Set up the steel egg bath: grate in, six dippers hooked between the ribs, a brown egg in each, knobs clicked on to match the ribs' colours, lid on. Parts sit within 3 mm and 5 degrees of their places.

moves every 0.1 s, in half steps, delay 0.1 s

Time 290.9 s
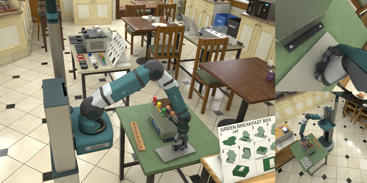C530 R565753517452584475576554536021t515535622i523570597m505573603e522620504

R500452500
R500428500
R500408500
R500396500
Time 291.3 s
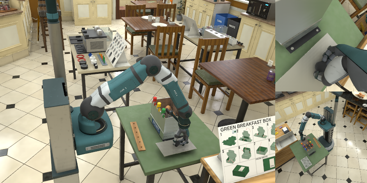C530 R565742517452584475576554536022t516536621i523572598m505574605e518614503

R500390500
R500390500
R500390502500498502500
R500392508500494502500
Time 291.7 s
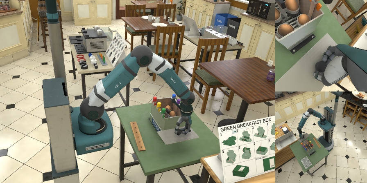C530 R565719517452584475576554536022t516536621i523572598m505574605e507602501

R499394522500484500500
R495400536498474500500
R493416556498458500500
R490436572498446500500
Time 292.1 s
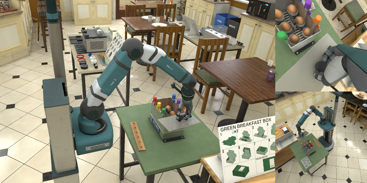C530 R565698522456584468570554546022t516536621i523572598m505574605e497595500

R490458580498440500500
R488476580498440498500
R488486580498438498500
R486490580498438498500
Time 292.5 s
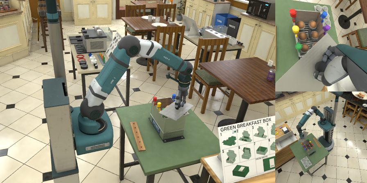C530 R563690537475584451545555571022t516536621i523572598m505574605e493594506

R486490580498440498500
R484490580498440498500
R484490580498440498500
R486492580498440498500
